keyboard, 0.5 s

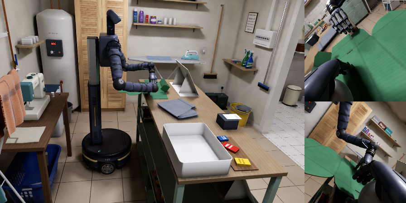R 12 721 1919, -10 82 57, -14 -57 81, 45, tips 15 17 124, 21 77 125, 4 77 125, -12 77 122, -28 79 109. L 41 755 2150, 3 100 -3, -21 4 98, 96, tips 15 15 121, 21 -106 124, 4 -107 125, -13 -107 122, -28 -104 102. Base. Camera 769, 3 40 92, 100 -7 0

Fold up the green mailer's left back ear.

R> a3 f14 w15 L> x5 middle 0 0 -1
